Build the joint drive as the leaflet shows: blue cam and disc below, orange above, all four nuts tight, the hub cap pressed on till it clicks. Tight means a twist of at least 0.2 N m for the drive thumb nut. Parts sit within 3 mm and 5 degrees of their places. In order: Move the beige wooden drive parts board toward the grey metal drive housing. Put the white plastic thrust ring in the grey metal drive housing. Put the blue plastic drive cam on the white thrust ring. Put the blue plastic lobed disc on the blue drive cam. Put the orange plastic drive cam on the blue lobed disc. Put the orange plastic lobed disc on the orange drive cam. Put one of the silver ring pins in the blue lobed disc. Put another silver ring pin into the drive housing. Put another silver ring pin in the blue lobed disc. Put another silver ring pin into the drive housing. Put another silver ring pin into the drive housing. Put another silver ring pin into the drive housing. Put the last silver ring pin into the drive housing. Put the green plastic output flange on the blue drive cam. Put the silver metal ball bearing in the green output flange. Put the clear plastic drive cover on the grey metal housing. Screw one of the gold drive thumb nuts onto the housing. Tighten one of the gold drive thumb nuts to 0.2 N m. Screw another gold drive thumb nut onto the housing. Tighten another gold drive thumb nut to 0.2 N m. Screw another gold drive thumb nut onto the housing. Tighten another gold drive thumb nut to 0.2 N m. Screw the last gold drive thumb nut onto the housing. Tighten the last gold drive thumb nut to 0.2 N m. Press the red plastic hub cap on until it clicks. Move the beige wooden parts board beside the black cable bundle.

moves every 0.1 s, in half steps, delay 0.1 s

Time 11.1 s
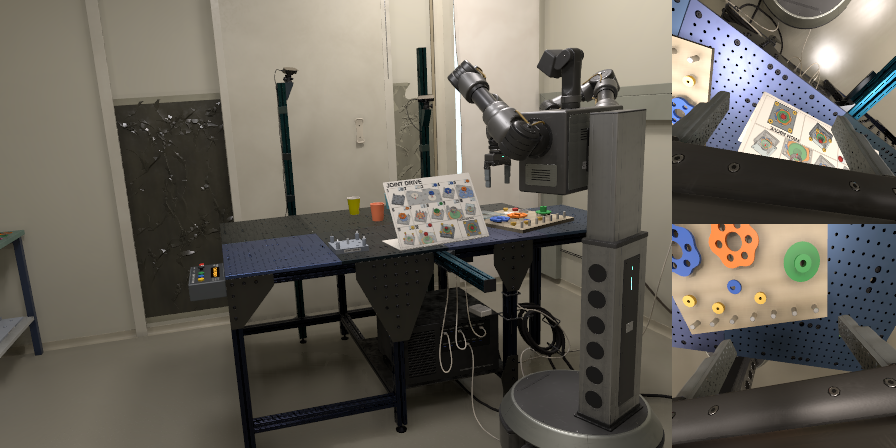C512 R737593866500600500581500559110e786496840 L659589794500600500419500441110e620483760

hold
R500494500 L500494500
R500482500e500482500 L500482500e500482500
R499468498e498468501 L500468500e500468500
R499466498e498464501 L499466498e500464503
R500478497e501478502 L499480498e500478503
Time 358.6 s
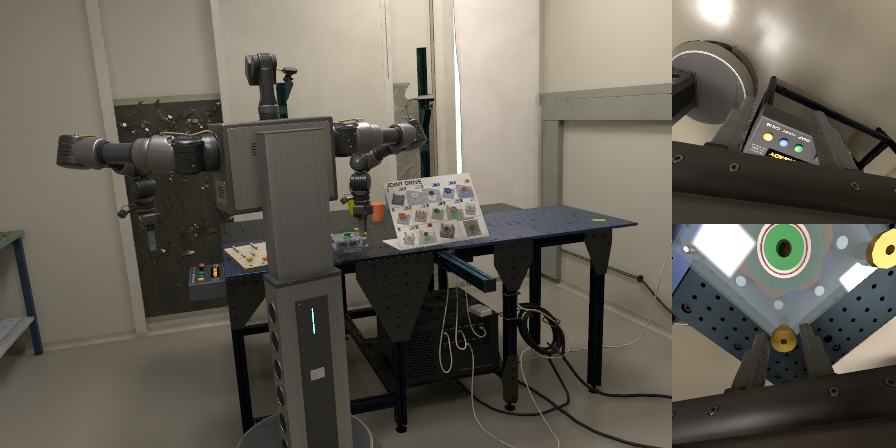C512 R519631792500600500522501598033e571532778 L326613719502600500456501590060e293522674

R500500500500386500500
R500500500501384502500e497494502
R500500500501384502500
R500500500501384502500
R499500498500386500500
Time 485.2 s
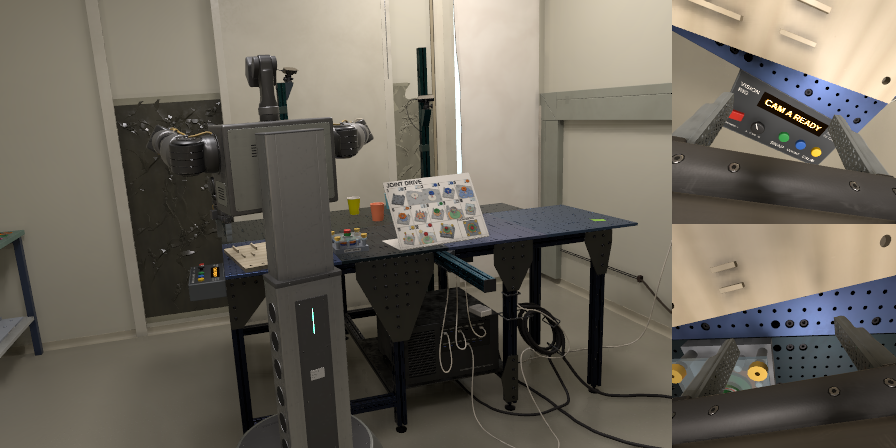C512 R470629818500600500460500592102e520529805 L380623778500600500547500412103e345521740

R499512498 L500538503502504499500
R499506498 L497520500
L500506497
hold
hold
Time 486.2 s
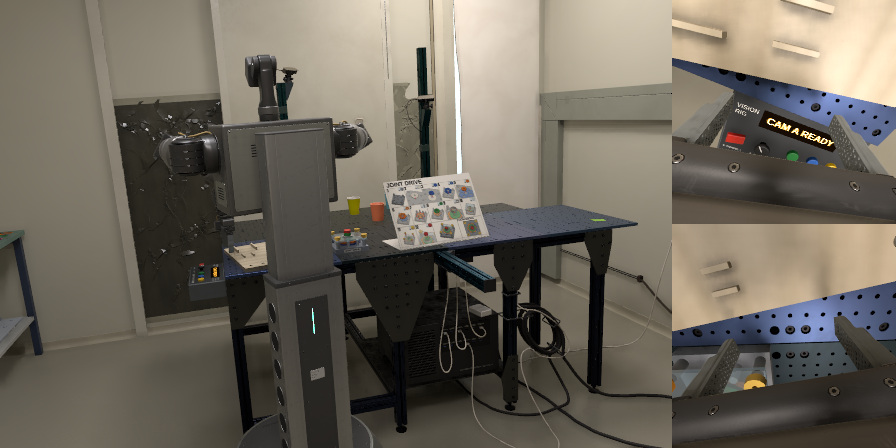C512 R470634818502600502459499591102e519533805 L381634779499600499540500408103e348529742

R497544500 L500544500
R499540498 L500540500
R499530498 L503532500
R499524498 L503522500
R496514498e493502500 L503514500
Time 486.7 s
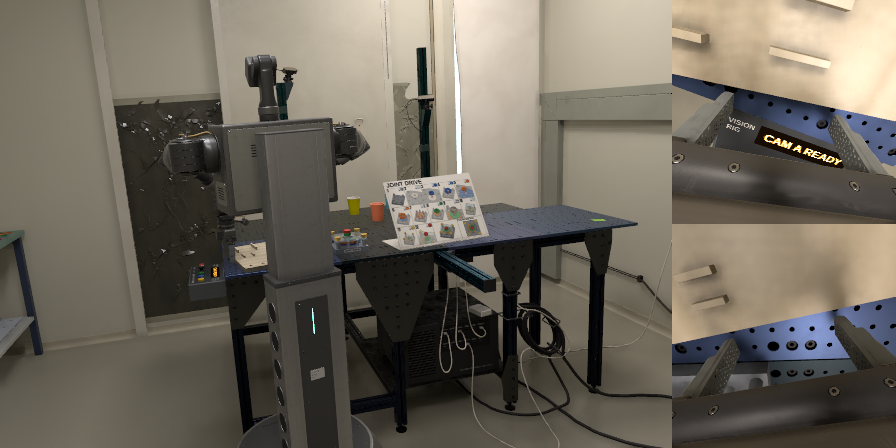C512 R470645818503600501459500591102e516540805 L382645779498600499540500408103e351537743

R495508496 L504508502
R490502497 L508502504
R489500495498500501500 L511500505
R485498493498500504500 L515500507500500497500
R484498492499500506500 L517498507501500494500
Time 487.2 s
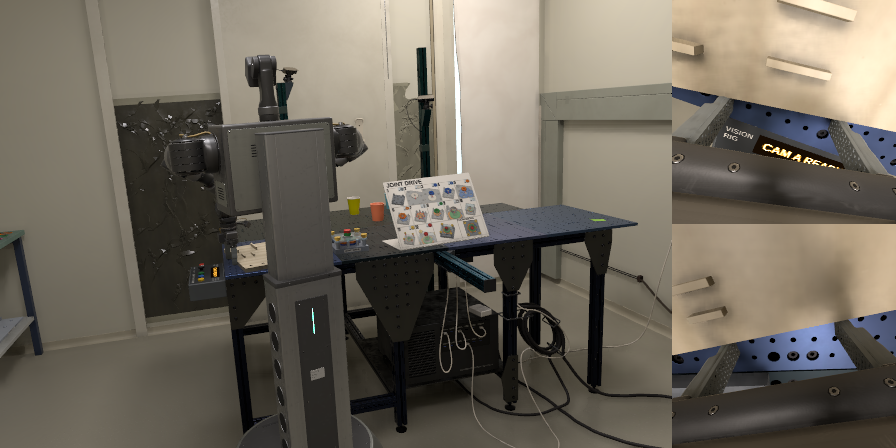C512 R468647817502600501459500591102e514541805 L383647780498600499540500409103e353539743

R477498489497498507500 L525498511504500492500
R471498486496498508500 L531498512504500492500
R467498484 L535498515506500491500
R463498482495498511500 L539496517
R463496482 L539494517
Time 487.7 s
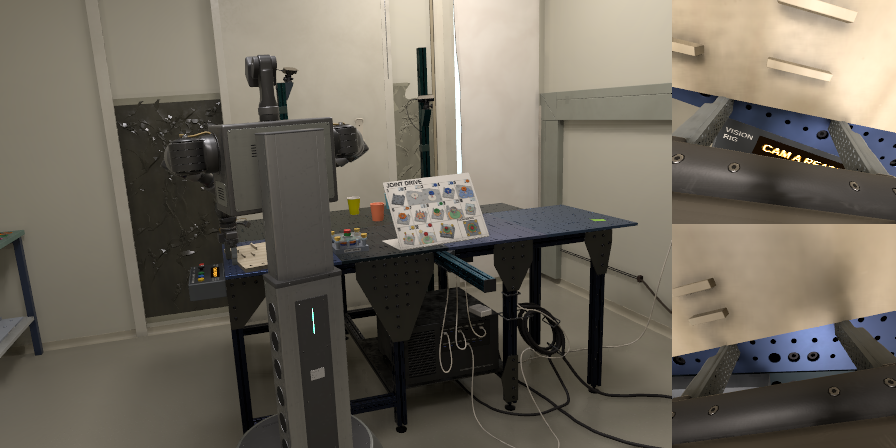C512 R468647817501600501460500591102e515541805 L383647780499600499541500409103e352539743

R463492482 L539490517
R463488482 L539486517
R463482482 L540482515
R462476485 L540476515
R462472485 L540472515506498488500
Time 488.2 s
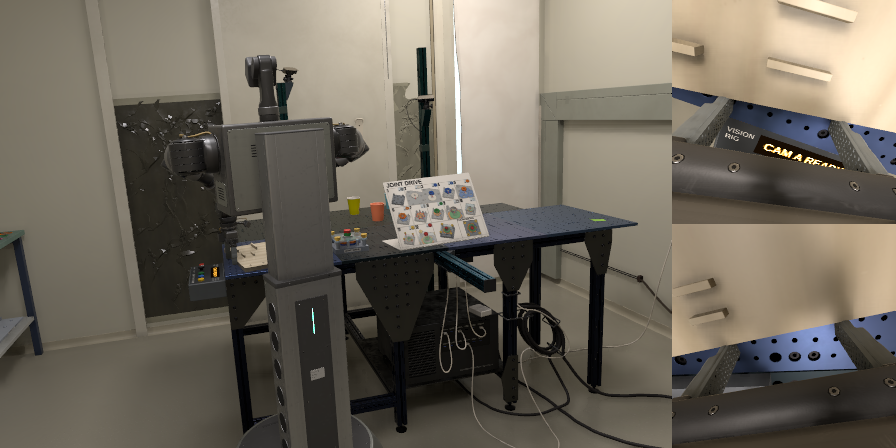C512 R468646817501600501460500592102e515541805 L383646780498600499540500408103e353539743

R461472483 L540472515
R461474483497498510500 L539472514
R461476486 L540474515
R461478486 L540478515
hold
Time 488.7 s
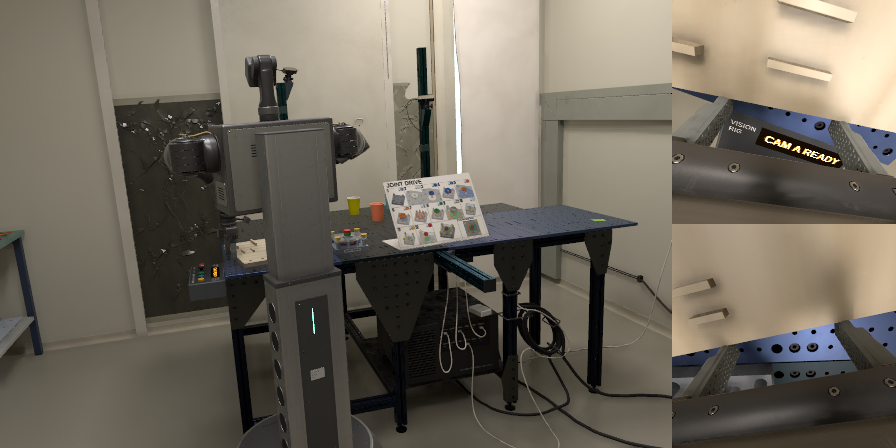C512 R468642817502600501460500592102e516538805 L383642780499600499540499408103e352535743

hold
hold
R460482485 L540482515
R461472483 L540472515
R460458485 L540458515
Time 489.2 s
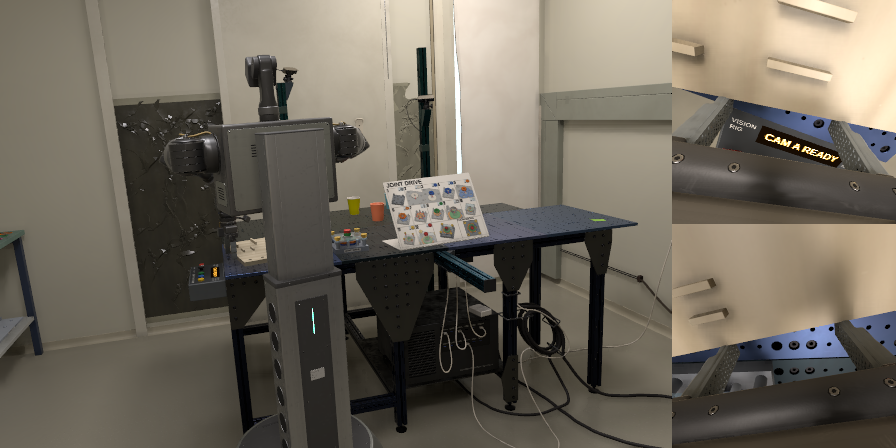C512 R468640817502600501460500592102e516537805 L383640780499600499540499408103e352535743

R461450483 L539448514
R461442486 L540442515
R462440485e504464502 L540438515
R462440485e503462500 L540440515
R462446485 L540446515
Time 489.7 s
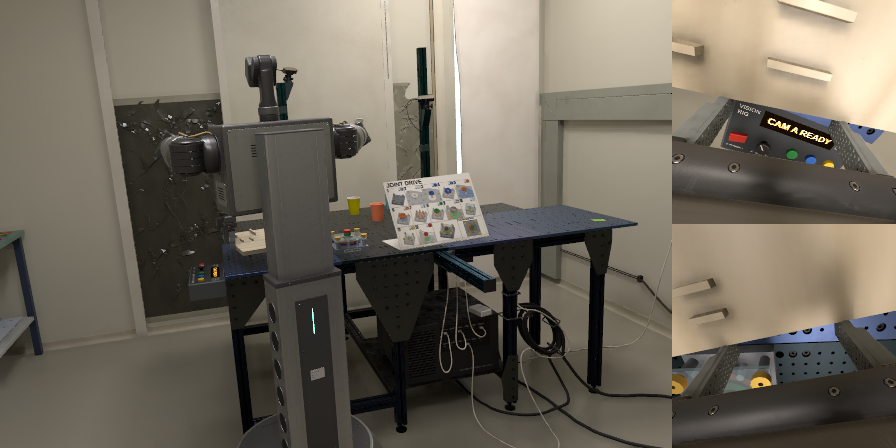C512 R468629817502600501460500592102e518531805 L383629780499600499540499408103e350527742

R461454486 L540454515
R461466483 L539466514
R462476485 L540476515
R461484486
hold
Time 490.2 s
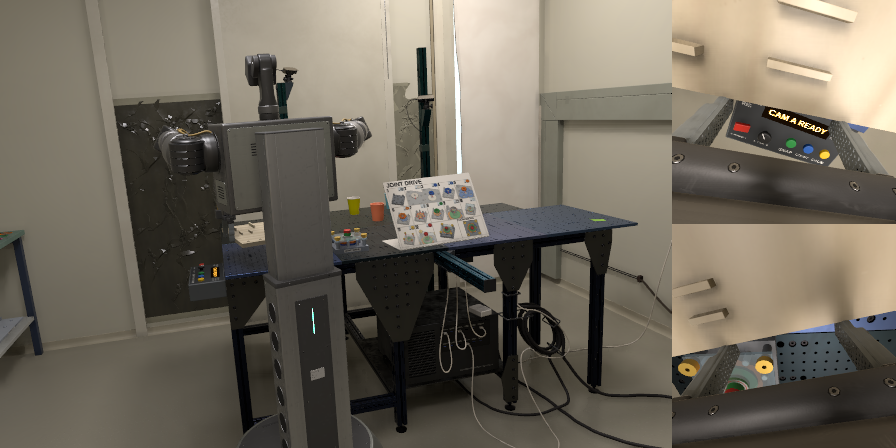C512 R468623817502600501460500592102e519526805 L383623780499600499540499408103e349521742

hold
hold
B498500501
B494500505
B487500511
B480500517
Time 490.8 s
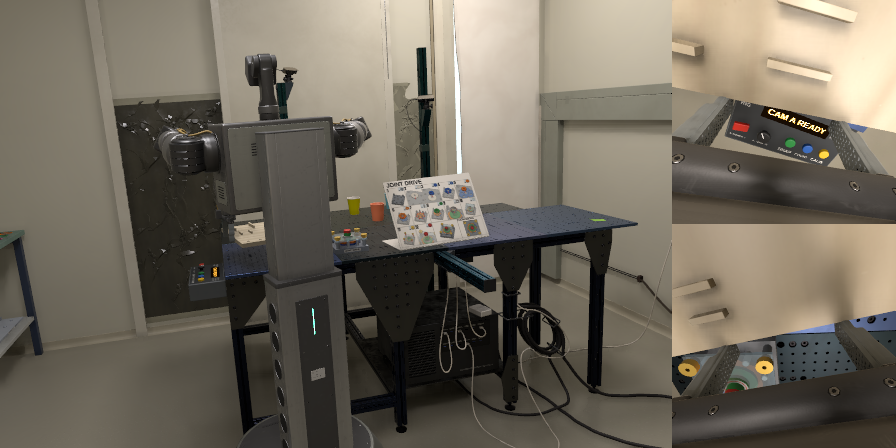C512 R468623816502600500460500592102e519525804 L383623779499600498541499409103e349521740

B473499522
L540486511 B466499527
R461486479 B460499531
B454499535
B449498541
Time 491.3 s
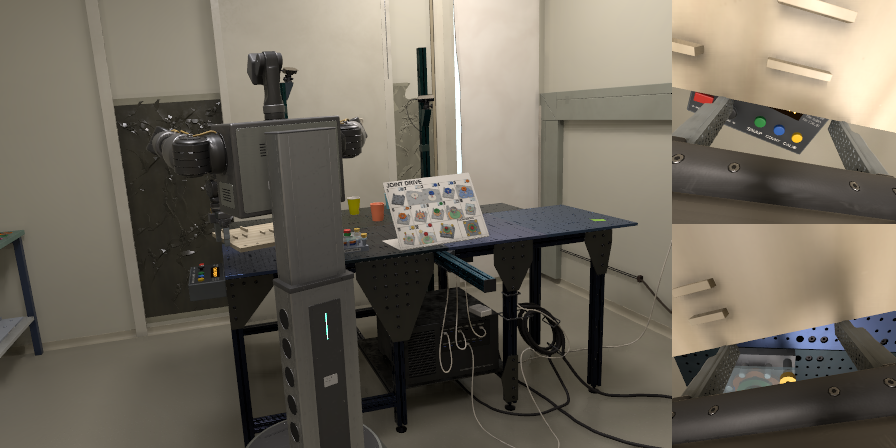C512 R462623803502600501452500588102e514525796 L381623758499600498548499413103e350521716

B445498544
L537488518 B440497547
R464488477 B436497550
B434497552
B432497553
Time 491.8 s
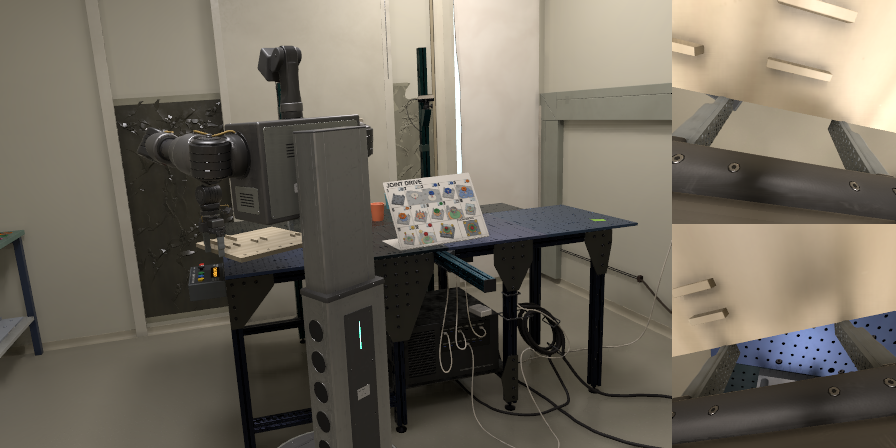C512 R454623775502600501437500578102e507526778 L382623717499600498563499422103e359521671

B429496556
B428496557
B428496556
L531486530 B429496554
B429496555
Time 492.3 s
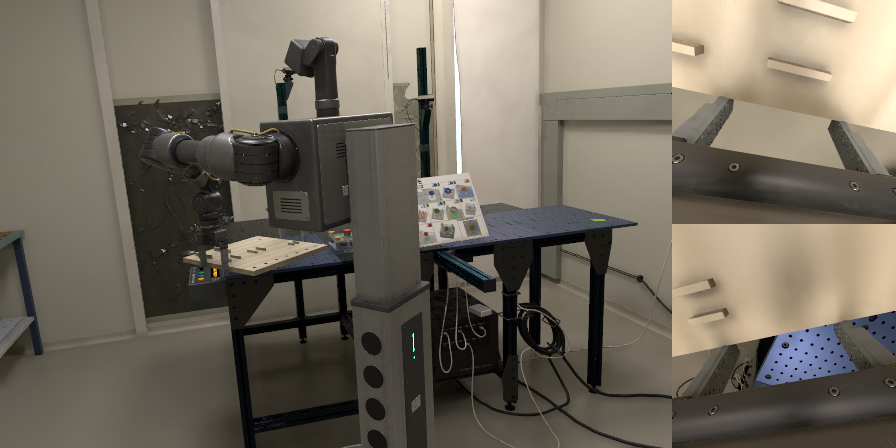C512 R451623740502600502422500563102e502526754 L393623668500600498578499438103e381521619

B432496553
B434497551
L525488536 B439497547
B441497546
B445497543
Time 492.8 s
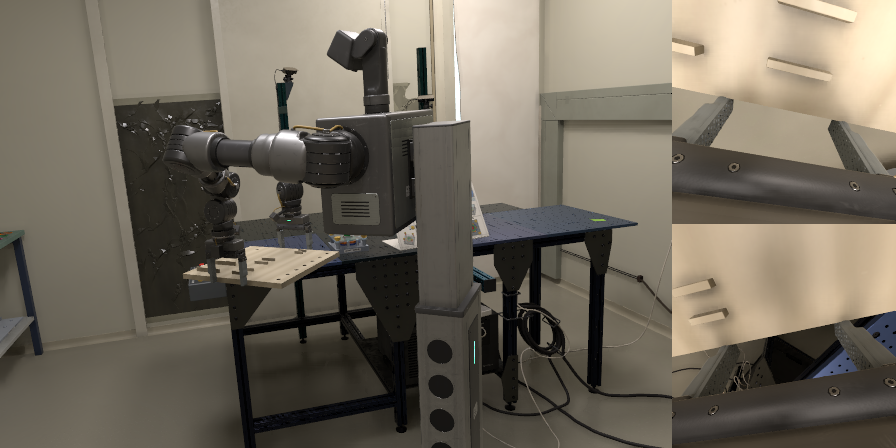C512 R456623707501600502411500546102e503526731 L414623625500600498589499454103e411521574

B451498537
L517490542 B456498533
R483490466 B463498529
B468499524
B475499518
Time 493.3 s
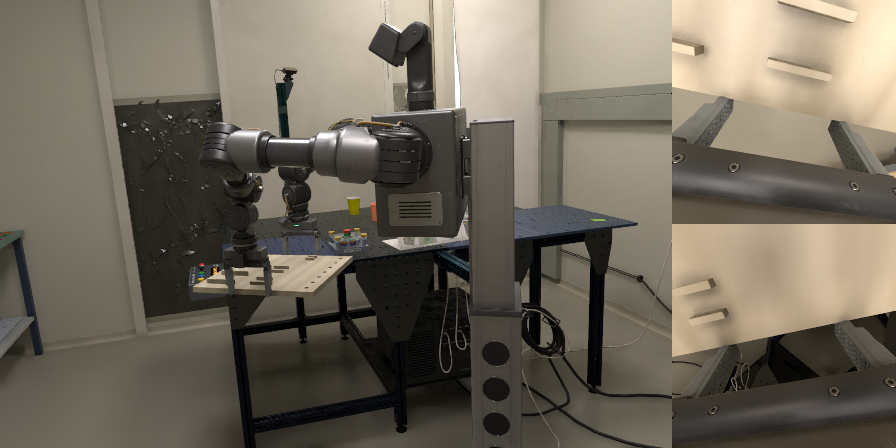C512 R464623685501600502405500532102e506526715 L434623597500600498595499468103e439521546

R487490465 L515490546 B482499513
B489499509
L511490544
hold
hold
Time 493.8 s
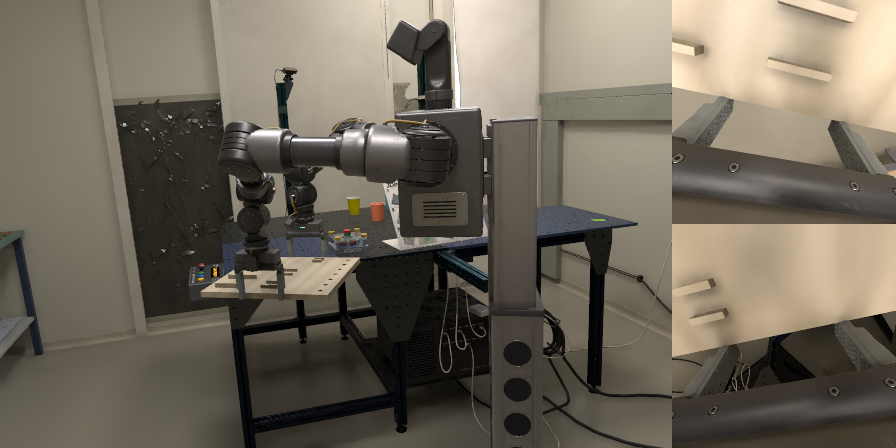C512 R468623679501600502404500529102e509526710 L441623590500600498596499472103e448521539

hold
hold
hold
L514488541
hold
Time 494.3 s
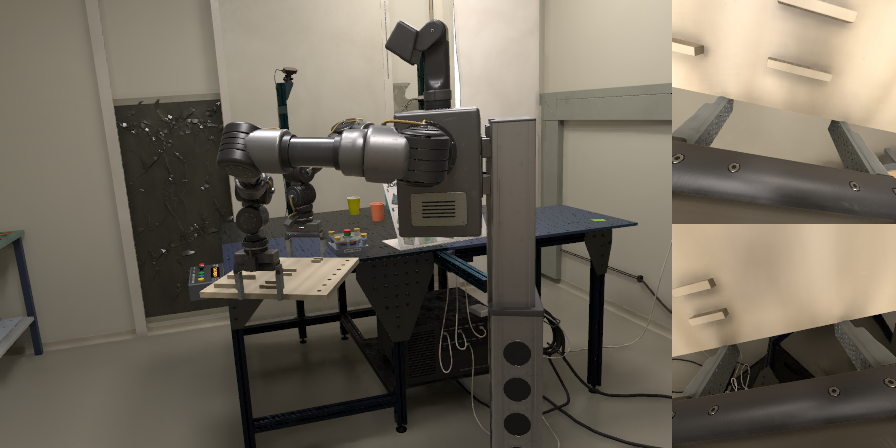C512 R467623678501600502404500528102e509526710 L441623589500600498596499472103e448521539

hold
hold
hold
B499500501
B496500503
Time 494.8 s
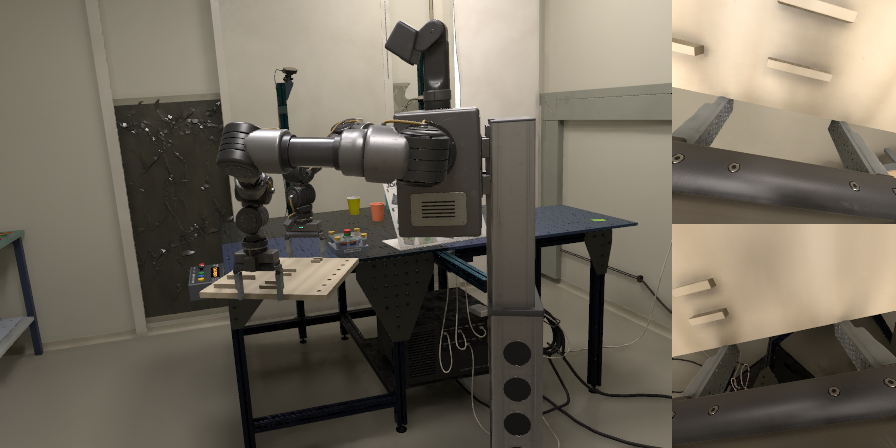C512 R467623678501600502404500528102e509526710 L441623589500600498596499472103e448521539

B491500505
B487500507
B482500509
B477500511
B473500513
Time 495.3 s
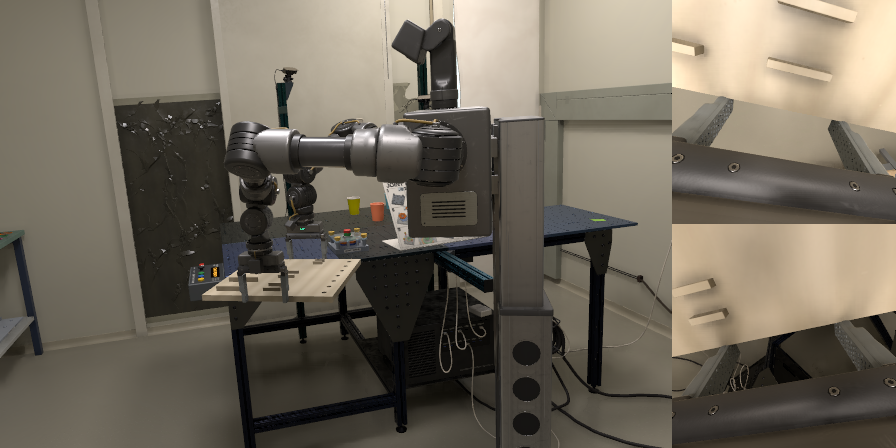C512 R469623673501600502403500525102e509526707 L445623584501600498597499475103e455521533

B469500516
R489488461 B465500520
B461500523
B457500526
B453499530
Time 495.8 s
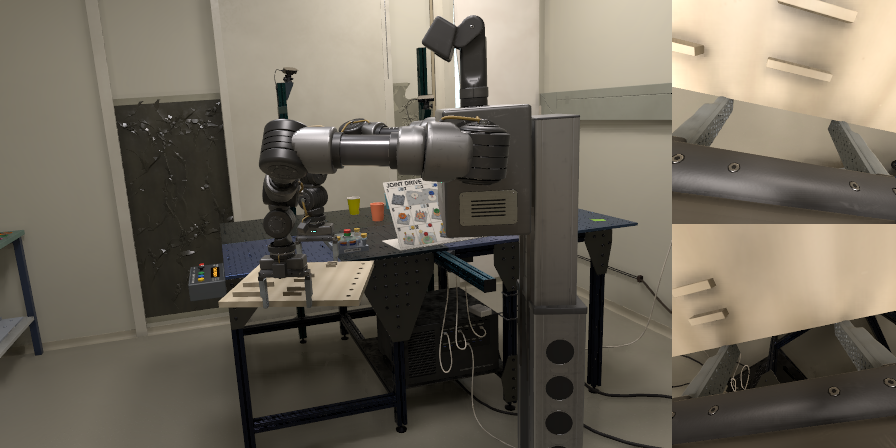C512 R478623662501600502401500517102e516526698 L462623570501600498599499483103e476521521

R493488459 B449499534
L509486540 B447499535
B444499537
L506488543 B441498540
B438498543
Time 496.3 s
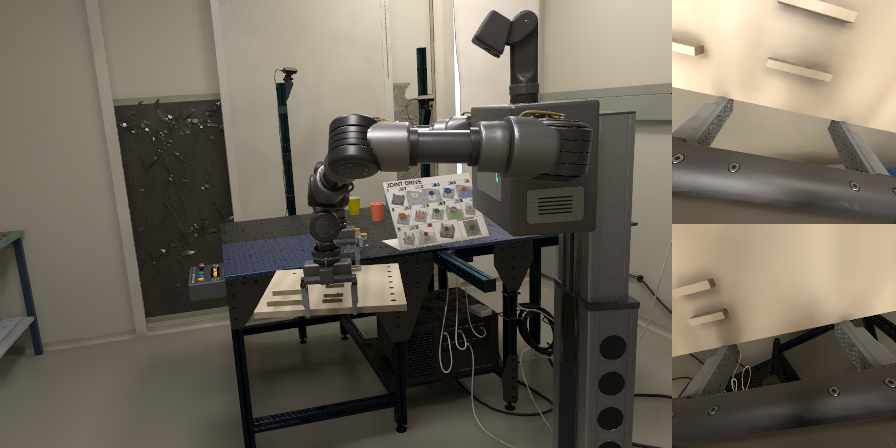C512 R495623644500600502400500504102e528526685 L491623551501600498600499496103e511521504

B435498543
B432498545
L504486544 B432497547
R503488459 B430497549
B428497548
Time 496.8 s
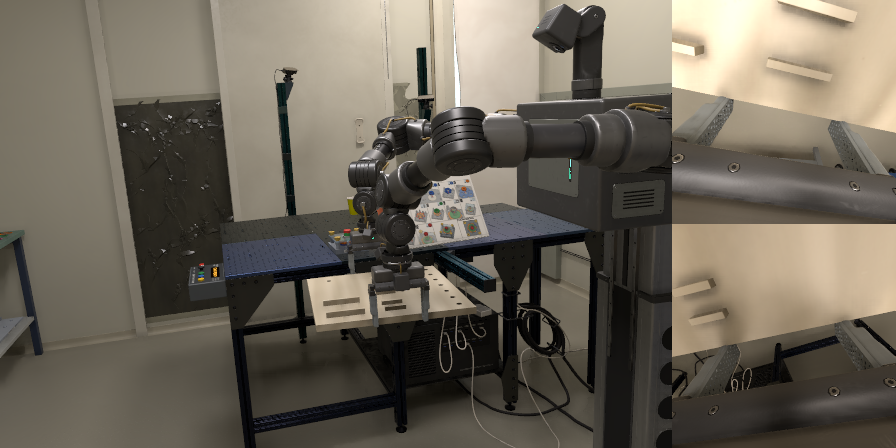C512 R520623624500600502401500487102e545526670 L532623532501600498599499513103e558521488

B427497548
B426497549
B426496550
B425496551
B426496548
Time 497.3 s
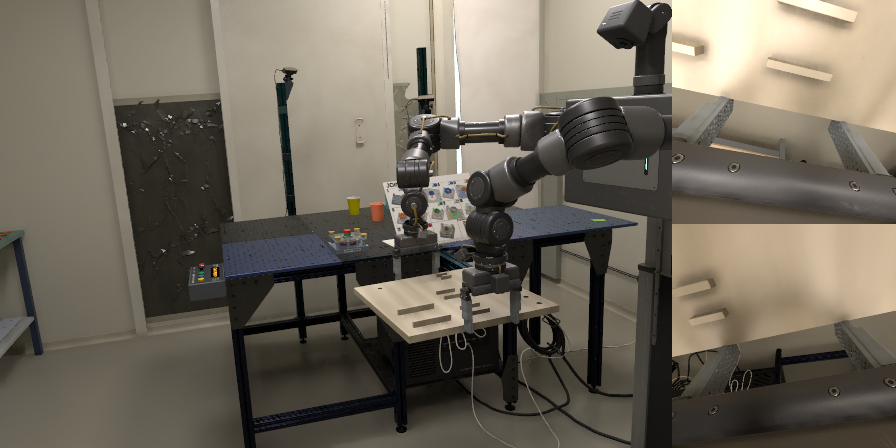C512 R551623607500600502405500469102e567526657 L580623519501600499595499532103e615521481

B426496548
B426496549
R516488464 B428497546
B428497546
B431497546
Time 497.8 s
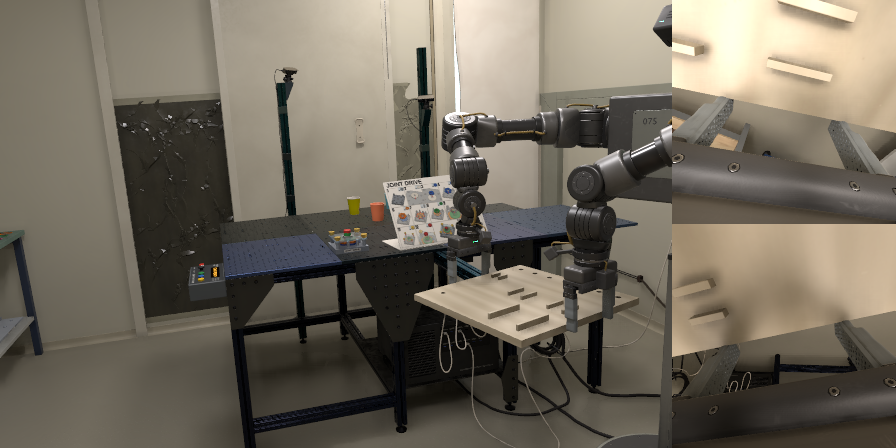C512 R584623596499600502413500451102e591526649 L629623515502600499587499549103e671521485

B432497546
B435497544
B437497542
B439497539
B442497537
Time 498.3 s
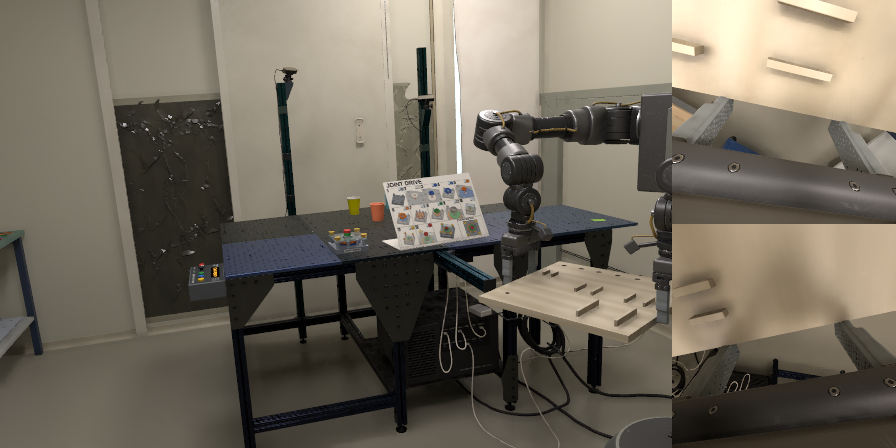C512 R617623592499600502423500437102e614526645 L675623520502600499577499563103e721521498

B444497536
B448498533
R525490470 B451498530
B455498527
B458499525
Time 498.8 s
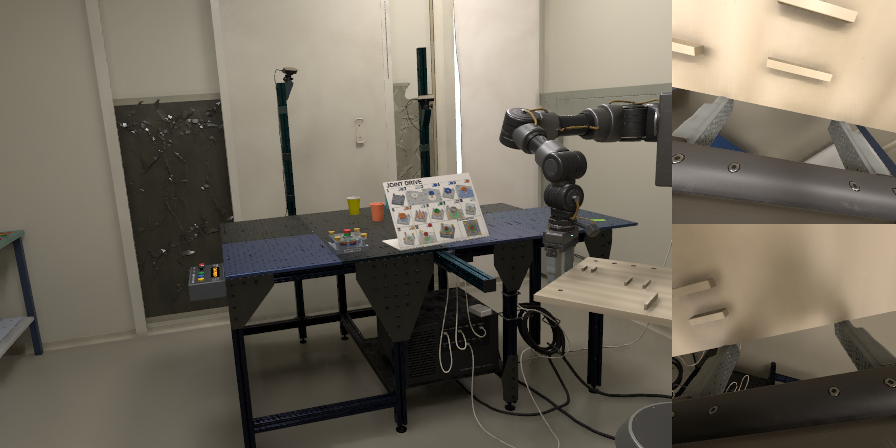C512 R643623593498600502432500426102e632526644 L711623530502600499568499574103e759521514

B463499521
L465490530 B467499520
B471499517
R530490474 B475499513
B479500510
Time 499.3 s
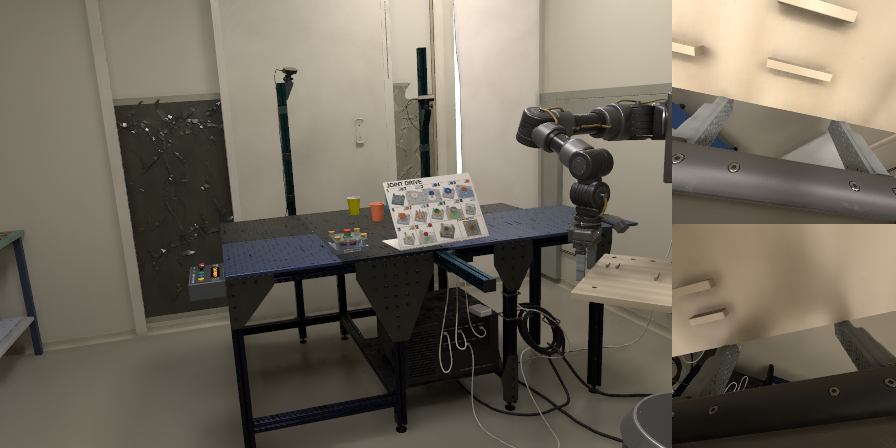C512 R660623595498600501440500420102e645526646 L734623539502600500560499580103e783521528

B484500507
R529490475 B489500506
B493500505
hold
B500500499
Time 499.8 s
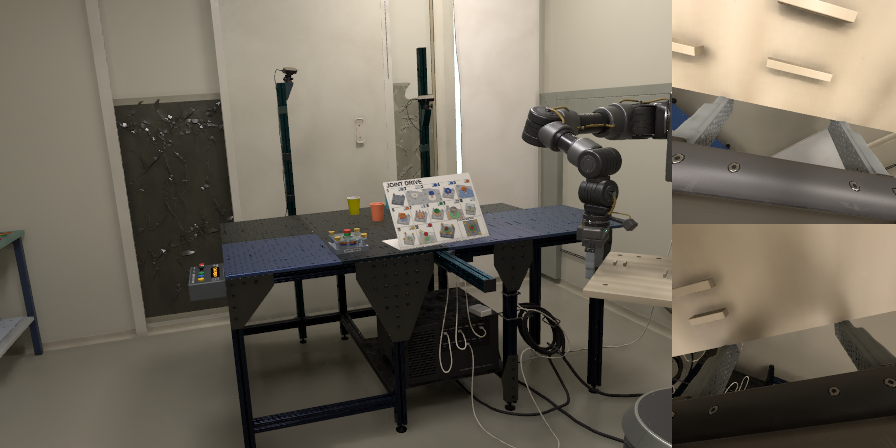C512 R666623599498600501442500419102e649526649 L741623545502600500558499581103e791521535

B501500494
B500500489
B500500483
B500500477
R530488476 L465488530 B500500471
